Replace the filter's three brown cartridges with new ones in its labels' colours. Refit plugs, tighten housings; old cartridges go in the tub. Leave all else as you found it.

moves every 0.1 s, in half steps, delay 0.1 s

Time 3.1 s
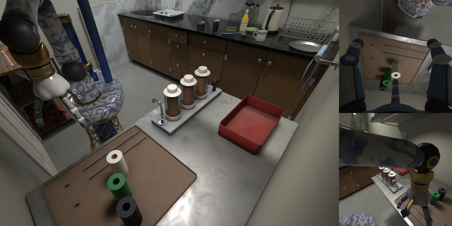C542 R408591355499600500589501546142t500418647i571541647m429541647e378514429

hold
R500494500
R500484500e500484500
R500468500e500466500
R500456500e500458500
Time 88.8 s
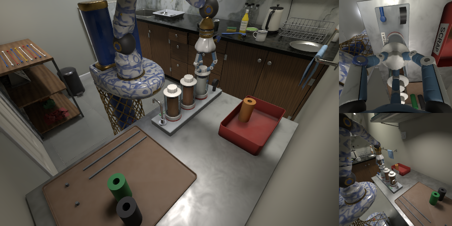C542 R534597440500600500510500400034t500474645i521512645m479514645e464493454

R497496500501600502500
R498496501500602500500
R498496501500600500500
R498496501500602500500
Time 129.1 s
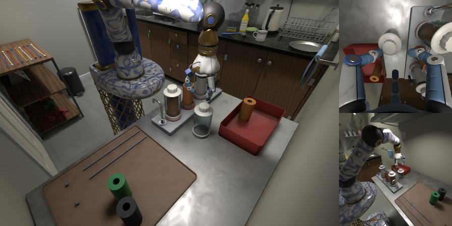C542 R525592387501600499476501597065t500459646i535520646m465520646e447512407

R474482589503530500500m500501500e474454554
R470494594503532500500e477458558
R470506594501532502500e482458561
R474522582501530502500
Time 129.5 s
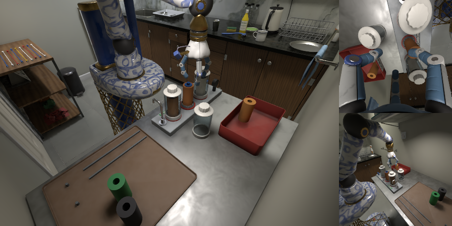C542 R519588405500600500498500600065t500459647i535520646m465520647e442501420

R479536564503526500500
R487540538503520500500
R494536519500514500500
R497524507500508500500
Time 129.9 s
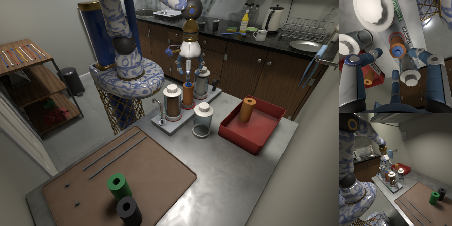C542 R515594419500600500518500598065t500459647i535520646m465521647e442496429

hold
hold
R500500500
hold
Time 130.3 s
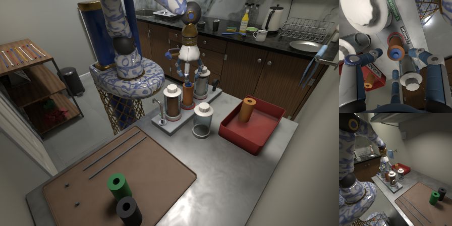C542 R514597420500600500522500598065t500459647i535520646m465521647e443496429

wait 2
R501518502
R504538502
R503546500
R500546500
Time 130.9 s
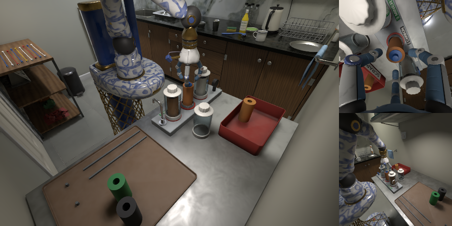C542 R515602421500600500521500598065t500459647i535520646m465521647e444498427

R500538500
R500528500
R500514500
hold
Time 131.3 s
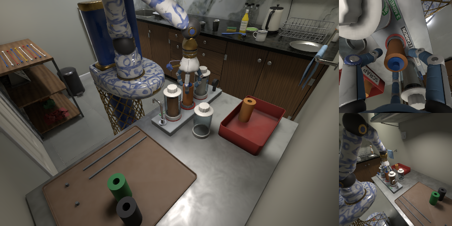C542 R515610421500600500521500598065t500459647i535520646m465521647e448500423

hold
hold
Rt500506500i495497500m505497500
Rt500511500i491494500m509494500
Rt500512500i490494500m510494500
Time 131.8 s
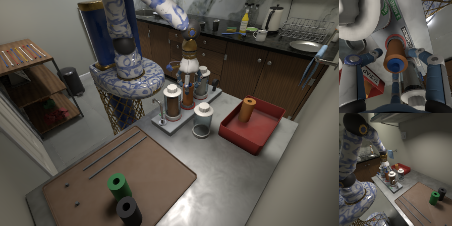C542 R515611421500600500521500598064t500460647i534520646m465520647e448500423

Rt500506498i493496498m507496498
Rt500512496i485491494m515491494
Rt500519492i476486488m524486488
R500490500t500520492i474485487m526486487
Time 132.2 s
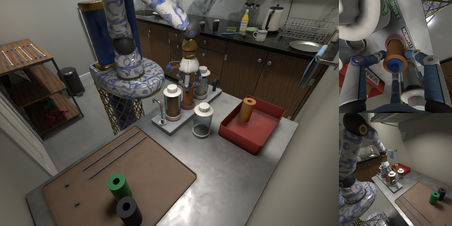C542 R515611421500600500521500598046t500469646i527515646m473515646e448500423

R500470500500502500500i475486488
R500454500500504500500
R502444499500508500500i476487488
R514444492500512500500
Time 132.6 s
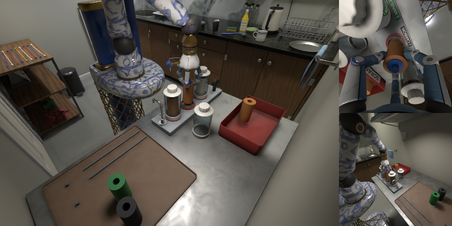C542 R515605421500600500523500597043t500471646i526514646m474515646e446498425

R535448480500514500500
R556456466500514500500
R574468456502518499500
R585478451502520499500
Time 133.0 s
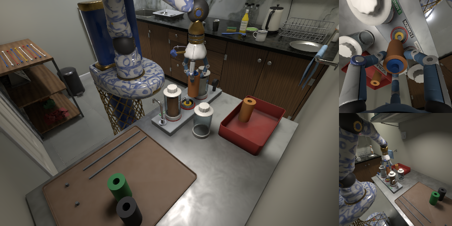C542 R522594416500600500533500595043t500471646i526514645m474515646e448498426

R590486444500520500500e571552451
R593494445500520500500
R593498445499520498500
R593502445496520498500
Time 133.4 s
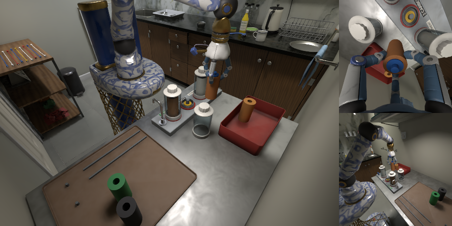C542 R542591405499600501547499588043t500471646i526514645m474515646e463509416

R595508444498520497500
R589520445499520498500
R577532453499518498500
R558538467498516497500
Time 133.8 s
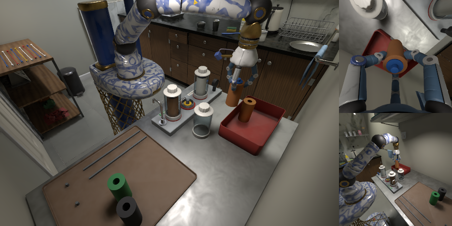C542 R562593393499600501560500580043t500471646i526514645m474515646e484525413

R534540479496512498500
R515530487497508500500
R507514495
hold
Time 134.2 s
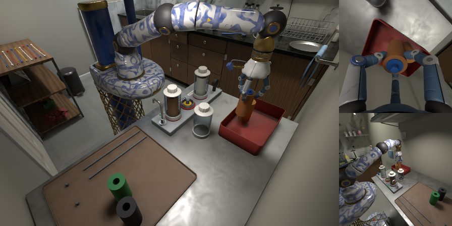C542 R571601388499600500567500574043t500471646i526514645m474515646e494537414

hold
hold
hold
R500520500
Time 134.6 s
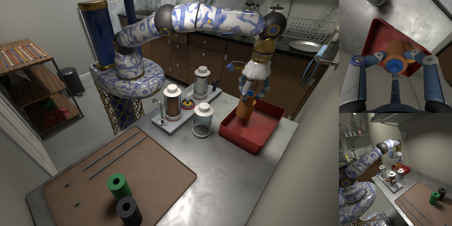C542 R571602388500600500567500574043t500471646i526514645m474515646e494537414

R500544500i475488488m525485487
R499562498
R499566498
R500556500e495522486
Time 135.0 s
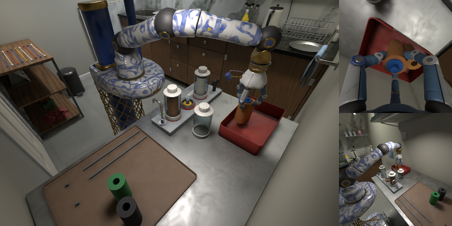C542 R571613387499600500567500574043t500471646i525515645m473514646e494539413

R500540500
R498526501
R498518501
hold
